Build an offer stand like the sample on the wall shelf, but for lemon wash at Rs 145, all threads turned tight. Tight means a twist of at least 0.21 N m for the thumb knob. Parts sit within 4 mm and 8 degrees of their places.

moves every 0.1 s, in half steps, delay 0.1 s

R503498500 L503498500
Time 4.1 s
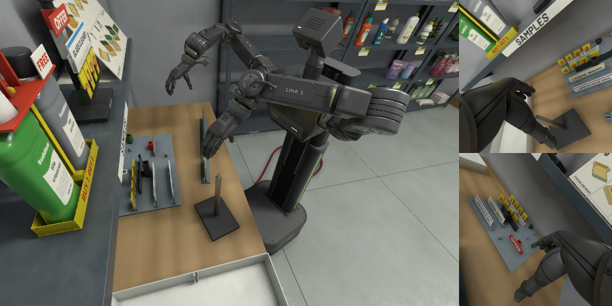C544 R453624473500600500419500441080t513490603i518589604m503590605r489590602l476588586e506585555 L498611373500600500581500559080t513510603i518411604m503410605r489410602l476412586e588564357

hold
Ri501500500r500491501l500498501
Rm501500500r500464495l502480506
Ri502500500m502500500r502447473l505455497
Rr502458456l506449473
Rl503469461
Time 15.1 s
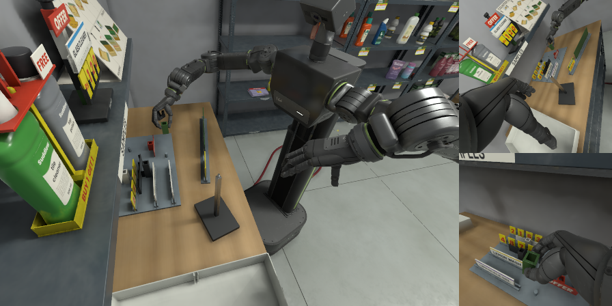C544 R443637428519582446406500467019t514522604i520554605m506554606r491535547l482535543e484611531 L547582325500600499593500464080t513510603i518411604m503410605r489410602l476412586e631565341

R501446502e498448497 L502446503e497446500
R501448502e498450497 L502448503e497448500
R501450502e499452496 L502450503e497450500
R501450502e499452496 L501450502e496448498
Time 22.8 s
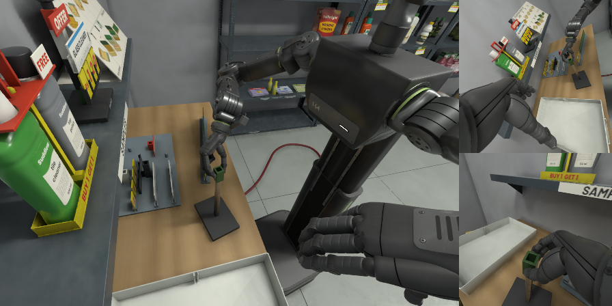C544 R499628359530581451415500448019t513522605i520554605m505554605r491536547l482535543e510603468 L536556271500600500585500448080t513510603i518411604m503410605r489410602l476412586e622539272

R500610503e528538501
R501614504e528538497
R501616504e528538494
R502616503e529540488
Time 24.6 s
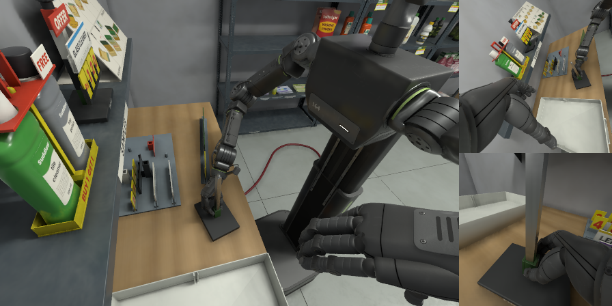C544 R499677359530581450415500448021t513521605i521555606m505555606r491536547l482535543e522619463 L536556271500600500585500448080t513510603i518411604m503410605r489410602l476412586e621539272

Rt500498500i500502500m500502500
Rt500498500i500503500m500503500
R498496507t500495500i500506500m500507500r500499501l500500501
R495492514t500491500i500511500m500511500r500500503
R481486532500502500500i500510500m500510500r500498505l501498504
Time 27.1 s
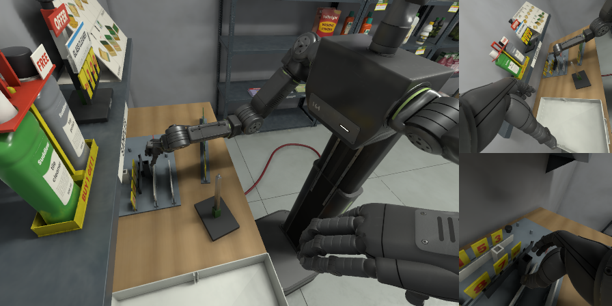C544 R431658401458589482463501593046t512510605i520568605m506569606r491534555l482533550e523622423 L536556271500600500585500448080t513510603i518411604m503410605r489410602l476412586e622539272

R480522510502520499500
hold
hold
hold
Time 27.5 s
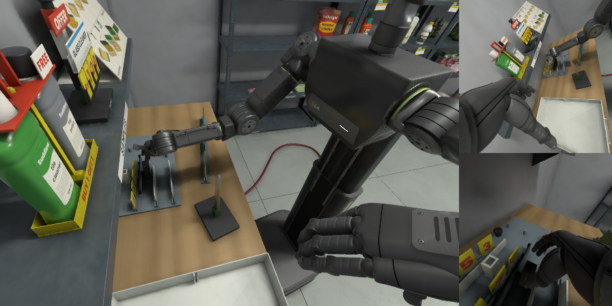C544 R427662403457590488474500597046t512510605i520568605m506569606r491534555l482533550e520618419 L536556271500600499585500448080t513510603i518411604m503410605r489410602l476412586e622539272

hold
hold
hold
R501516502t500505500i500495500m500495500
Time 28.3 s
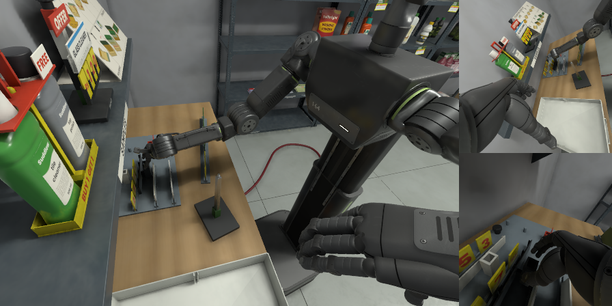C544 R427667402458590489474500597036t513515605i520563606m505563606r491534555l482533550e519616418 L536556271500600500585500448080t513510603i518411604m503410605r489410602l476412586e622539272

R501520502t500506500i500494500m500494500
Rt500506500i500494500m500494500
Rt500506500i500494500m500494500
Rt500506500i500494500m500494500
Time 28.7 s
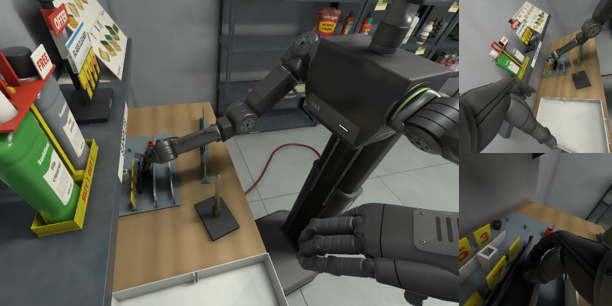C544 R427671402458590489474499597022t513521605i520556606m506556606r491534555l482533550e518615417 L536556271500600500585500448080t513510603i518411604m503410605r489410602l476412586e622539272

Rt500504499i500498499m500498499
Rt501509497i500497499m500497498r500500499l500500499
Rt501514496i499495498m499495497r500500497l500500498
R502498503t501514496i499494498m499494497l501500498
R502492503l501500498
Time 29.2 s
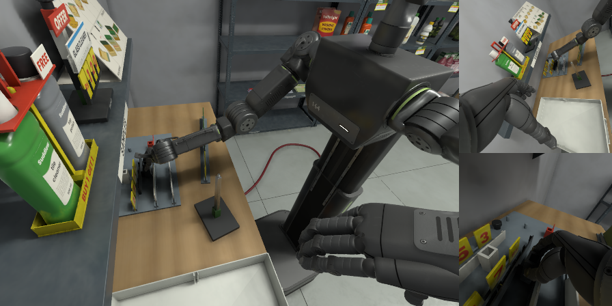C544 R427671402458590489474500597020t513522605i520554606m505554605r491534553l482533549e518615417 L536556271500600500585500448080t513510603i518411604m503410605r489410602l476412586e622539272

R502466503r500500498l501501498
R502436503r500500498
R504408502500498500500
R506394498500494500500r500500498l500500498e523512480
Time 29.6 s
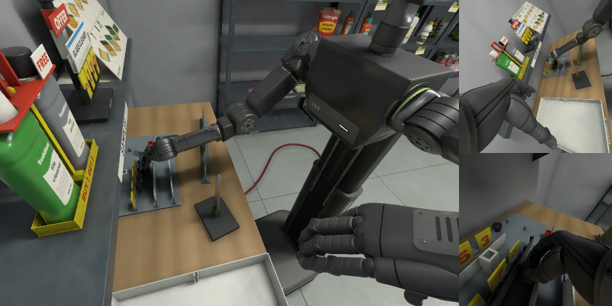C544 R427664402458590489474500597019t513522605i520555605m505554605r492534551l482534547e520617418 L536556271500600500585500448080t513510603i518411604m503410605r489410602l476412586e622539272

R513390487500476500500e535520473
R521398479500458500500e543528480
R529416473500440500500r500501498l500500498e540534510
R532434466501430502500e533532527
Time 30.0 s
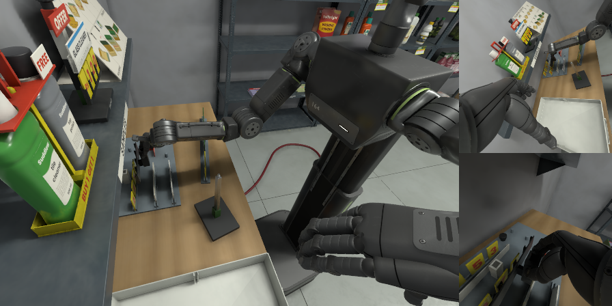C544 R429647399461590482459500591019t513522605i520555605m505554605r492534549l482534545e526622416 L536556271500600500585500448080t513510603i518411604m503410605r489410602l476412586e622539272

R532446463501426502500e525528536
R534452462498424501500e518522537
R535454461498424501500e509518538
R536456462498424501500
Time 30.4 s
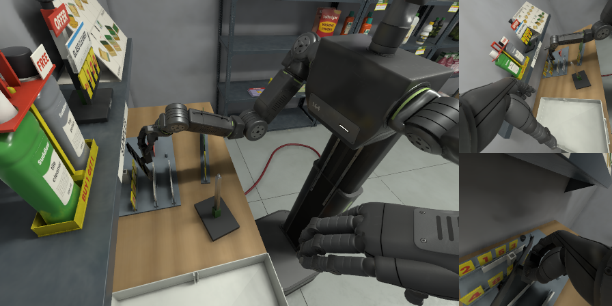C544 R435637392471590468425500566019t513522605i520555605m505554605r492534548l482534543e530626422 L536556271500600500585500448080t513510603i518411604m503410605r489410602l476412586e622539272

R536458462500422500500e487504553
R536456465500422500500e468494577
R537458466500422500500e458484587
R538462471499424498500e455476582
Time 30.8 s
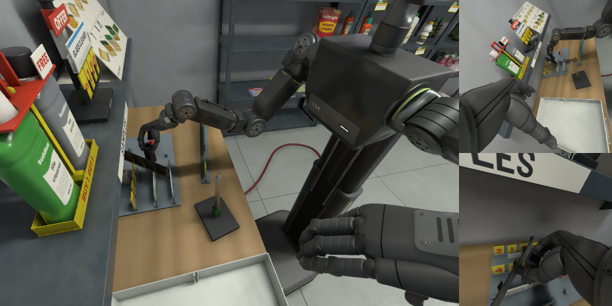C544 R441630385487590459404499528019t513522605i520555605m505554605r492534548l482534543e527626433 L536556271500600500585500448080t513510603i518411604m503410605r489410602l476412586e622539272

R540462470499424498500e451466580
R540462470499424498500e443452584
R540462470499422498500e439440585
R542464473498424497500e439430579
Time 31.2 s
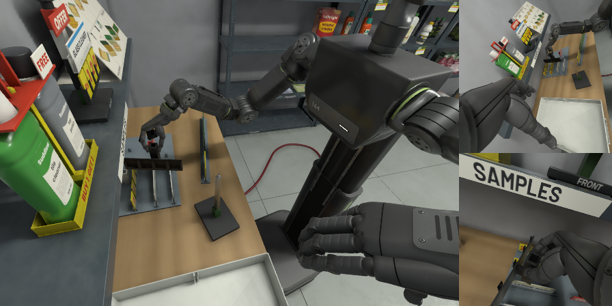C544 R448624379506591458401499484019t513522605i520555605m505554605r492534548l482534543e518620447 L536556271500600500585500448080t513510603i518411604m503410605r489410602l476412586e622539272

R542466476498424497500e441424568
R543468477498424497500e444420552
R544468479498424497500e447420536
R544468479498424497500e450422520
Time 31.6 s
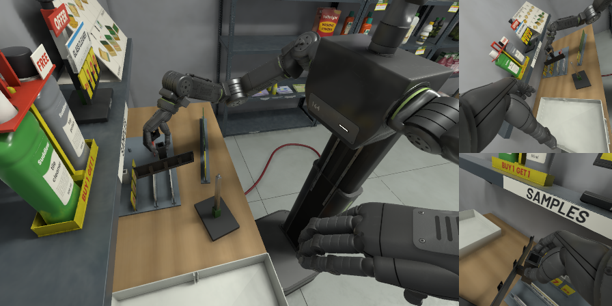C544 R456619374524590465418500442019t513522605i520555605m505554605r492534548l482534543e509607457 L536556271500600499585500448080t513510603i518411604m503410605r489410602l476412586e622539272

R545470480499426498500e453424508
R545470480499426498500e458426494
R548472481499426498500e461430482
R549472482499426498500e464432472
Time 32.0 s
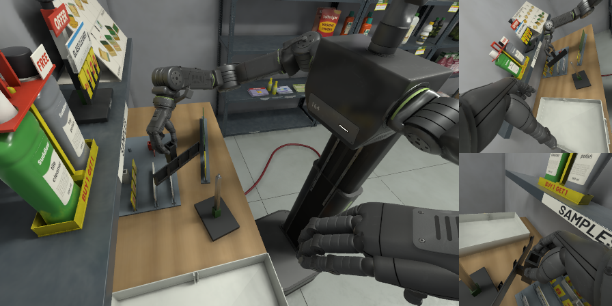C544 R465614370537590479451500413019t513522605i520555605m505554605r492534548l482534543e501595457 L536556271500600499585500448080t513510603i518411604m503410605r489410602l476412586e622539272

R551474484499426498500e465434464
R552474486499426498500e467434457
R553476487499424498500e471430452
R557478486499424498500e471414449
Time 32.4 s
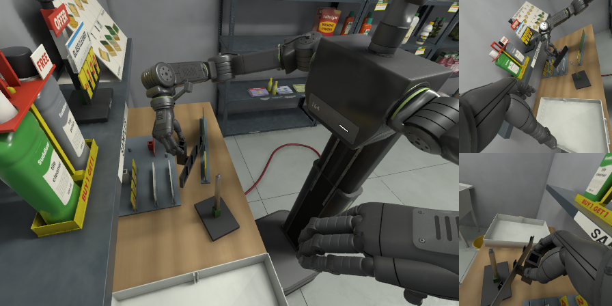C544 R474610368543590497493500400019t513522605i520555605m505554605r492534548l482534543e496584451 L536556271500600499585500448080t513510603i518411604m503410605r489410602l476412586e622539272

R565480483500424500500e476400448
R573484480500430500500e479392443
R581490474502442499500e487414440
R583496467502456499500e494436446
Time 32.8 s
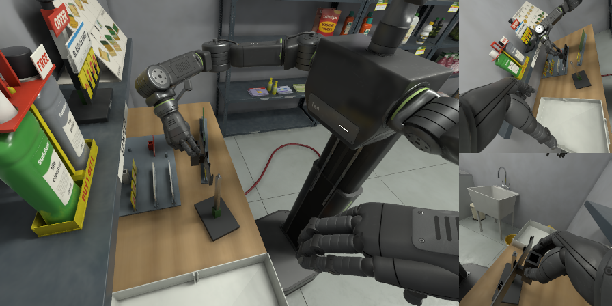C544 R485608365540590516536500407019t513522605i520555605m505554605r492534548l482534543e492568443 L536556271500600499585500448080t513510603i518411604m503410605r489410602l476412586e622539272

R576504465500474500500e500466460
R564508469500486500500t500513496i499493498m500495498r500501499l500501500e501484472
R543506480
R526504491
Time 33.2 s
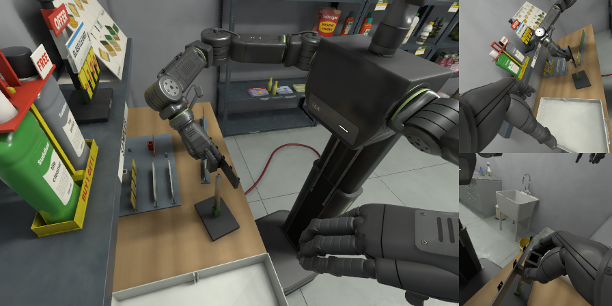C544 R497608359537590522551500414019t512523604i520555605m505555605r492535547l482534543e492563437 L536556271500600500585500448080t513510603i518411604m503410605r489410602l476412586e622539272

hold
hold
hold
R504498502501504494500
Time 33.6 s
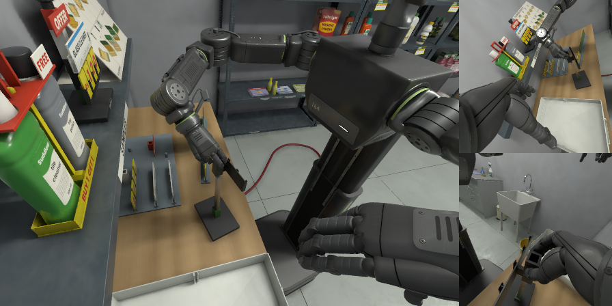C544 R499609358538590523551500414019t512523604i520555605m505555605r492535547l482535543e492563437 L536556271500600500585500448080t513510603i518411604m503410605r489410602l476412586e622539272

R505498504501506492500
R506498505501506492500
hold
hold
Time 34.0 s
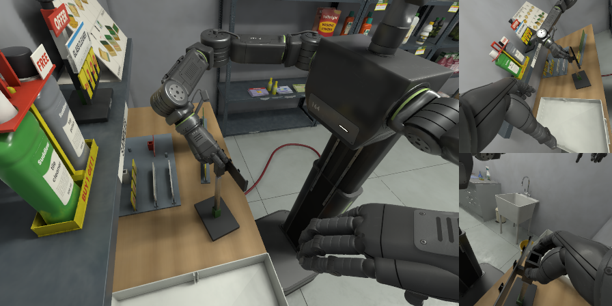C544 R500609358542588522548499412019t512523604i520555605m505555605r492535547l482535543e492564438 L536556271500600500585500448080t513510603i518411604m503410605r489410602l476412586e622539272

hold
R501510502t502512497m500494498r500501500
R498520501502500499500
R498532501
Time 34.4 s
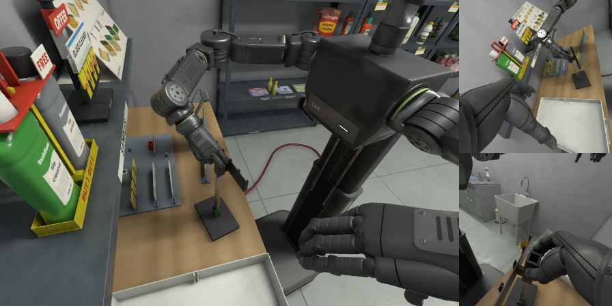C544 R500610358542588522548499412019t512523604i520555605m505555605r492536547l482535543e492565437 L536556271500600500585500448080t513510603i518411604m503410605r489410602l476412586e622539272

R500540503
R502556503
R502574503
R502594503e506544485
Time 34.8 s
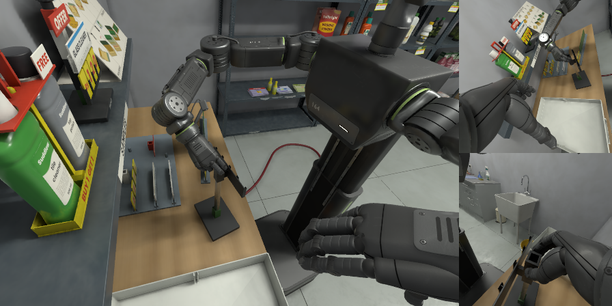C544 R500619357543588523548499412019t512523604i520555605m505555605r492536547l482535543e493570436 L536556271500600500585500448080t513510603i518411604m503410605r489410602l476412586e622539272

R502606503e509548483
R502614503
R502614503
R501614504
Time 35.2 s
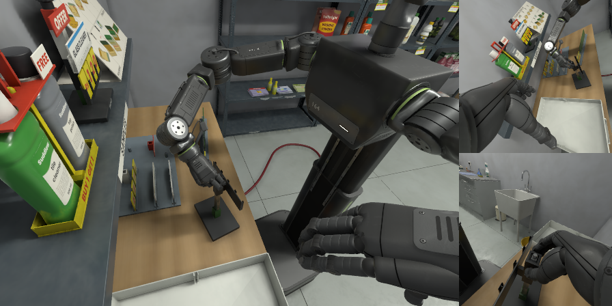C544 R500638358543587523548499412019t512522604i520554605m505555605r492536547l482535543e494579433 L536556271500600500585500448080t513510603i518411604m503410605r489410602l476412586e622539272

R502610503500500503500
R502590503e518546471
R502566503
R500538503
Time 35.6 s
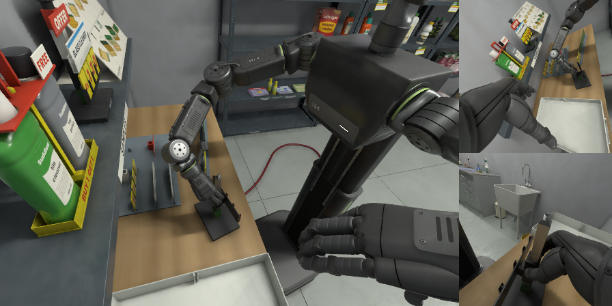C544 R500654357542588523548499412019t512522604i520554605m505555605r492536547l482535543e498588428 L536556271500600500585500448080t513510603i518411604m503410605r489410602l476412586e622539272

R501520504
hold
hold
hold
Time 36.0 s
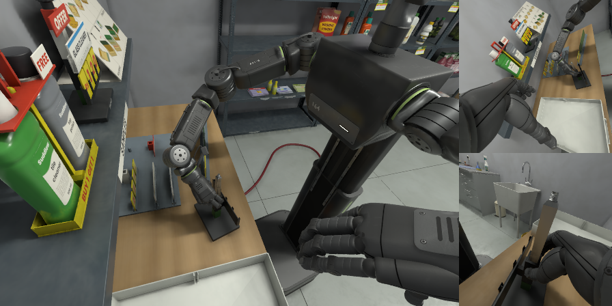C544 R500657358542588523548500412019t512522604i520554605m505555605r492536547l482535543e498589428 L536556271500600500585500448080t513510603i518411604m503410605r489410602l476412586e622539272

R501500502t502509498i499495499m500496499
R501502502t501503500i500498500m500498500
Rt500499500i500501500m500501500
Ri500501500
Rt499499500i500502500m500502500
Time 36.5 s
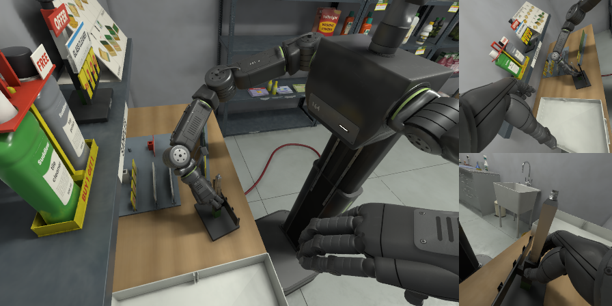C544 R500657357542588523548500412023t512520605i520556606m506556605r492536547l482535543e498590427 L536556271500600500585500448080t513510603i518411604m503410605r489410602l476412586e622539272

Rt500498500i500503500m500503500
R498496501t500495500i500506500m500506500r500499501l500500501
R490490497r500500503l500499503
R473482488t500498500r500499503l500499502
R454472480500502500500r500497504l501499504
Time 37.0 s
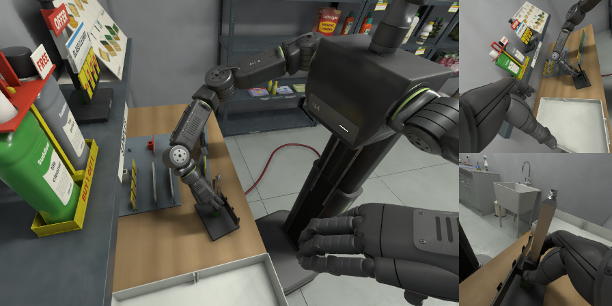C544 R499657357542588523548500412033t512516605i520561606m506562605r492536549l481534545e499589426 L536556271500600500585500448080t513510603i518411604m503410605r489410602l476412586e622539272

R453440488500506503500r500498503
R459406506501516504500r500499503l501499503e477444533
R459392542500534510500e464424601
R452394572499554516500r500500502l500500502
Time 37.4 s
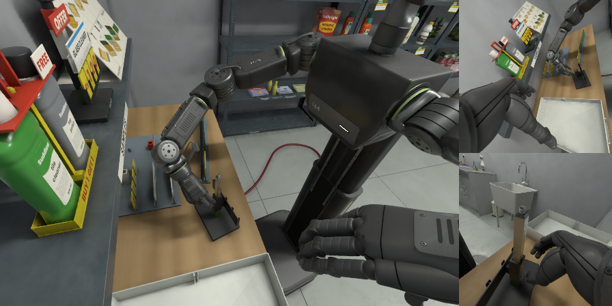C544 R491646355542589521543501410033t512516605i520562606m506562605r492533553l482533549e495582429 L536556271500600500585500448080t513510603i518411604m503410605r489410602l476412586e622539272

R446404591499566518500
R446410597500572520500
R446418597502572519500r500500501
R446422594503572520500e527426631
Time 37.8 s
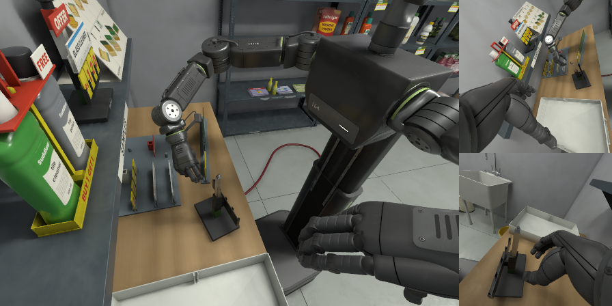C544 R482630369536593506507504400033t512516605i520562606m506562605r492533555l482533550e494569457 L536555272500600499585500448080t513510603i518411604m503410605r489410602l476412586e622539272

R445426592505572519500e535428612
R445430592506574518500
R443434594506574518500
R443438594509574518500
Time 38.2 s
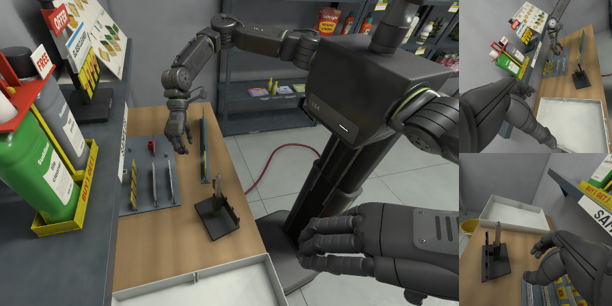C544 R471618384525597495464505407033t512516605i520562606m506562605r492533555l482533550e501557476 L536556271500600500585500448080t513510603i518411604m503410605r489410602l476412586e622539272

R442442592510572520500
R442444592512574519500
R442448589513574517500
R442452589515574516500e523482527
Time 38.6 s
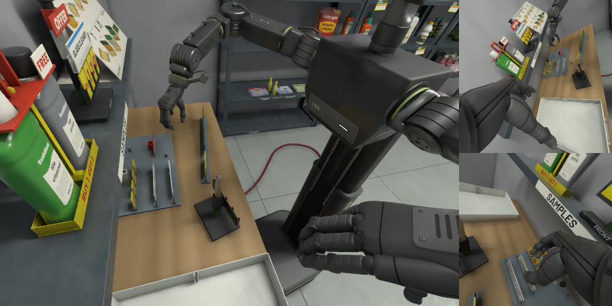C544 R461608400512599493428503431033t512516605i520562606m506562605r492533555l482533550e508553486 L536556271500600500585500448080t513510603i518411604m503410605r489410602l476412586e622539272

R444458585514570515500e517484519
R450464576514562515500e510486510
R464476555510546510500e503490500
R478486534508528507500
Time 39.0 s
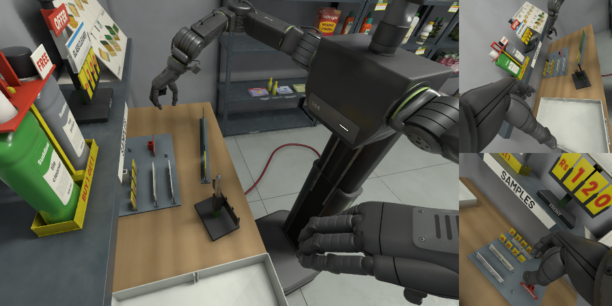C544 R452602414501600497407500464033t512516605i520562606m506562605r492533555l482533550e511551489 L536556271500600499585500448080t513510603i518411604m503410605r489410602l476412586e622539272

hold
hold
hold
hold
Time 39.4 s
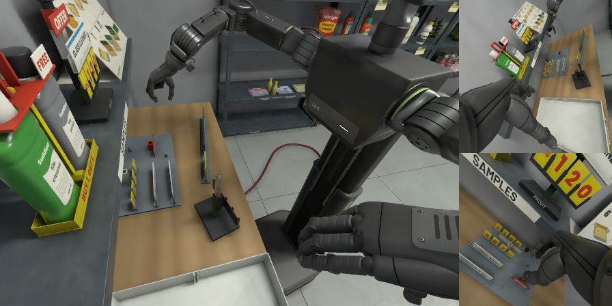C544 R449600417499600500404499472033t512516605i520562606m506562605r492533555l482533550e511551489 L536556271500600499585500448080t513510603i518411604m503410605r489410602l476412586e621539272

hold
hold
R503500500
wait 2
B499498503
R504498502 B495492514
B490484528
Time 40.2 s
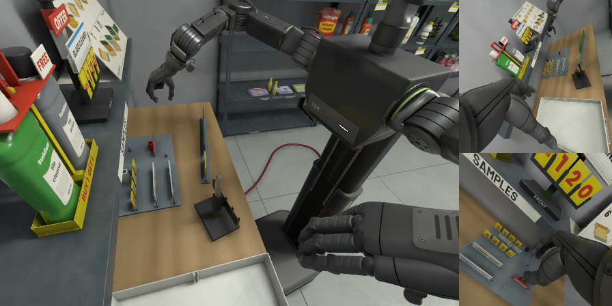C544 R449601416499600500404499471033t512516605i520562606m506562605r492533555l482533550e510551489 L536556271500600500586500448080t513510603i518411604m503410605r489410602l476412586e624539274

B485475543
B481468555
B478462565
B476458571
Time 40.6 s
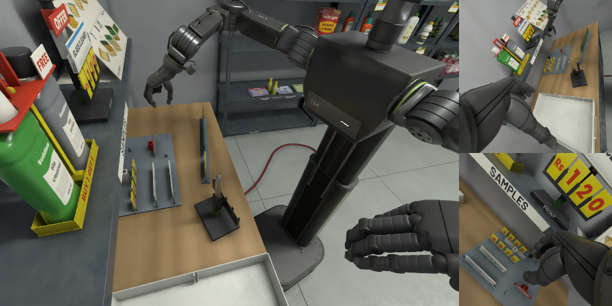C544 R450600407499600500409499458033t512516605i520562606m506562605r492533555l482533550e499551488 L556556276500600500592500461080t513510603i518411604m503410605r489410602l476412586e644539292

B475456574
B475457573
B477459570
B479463563
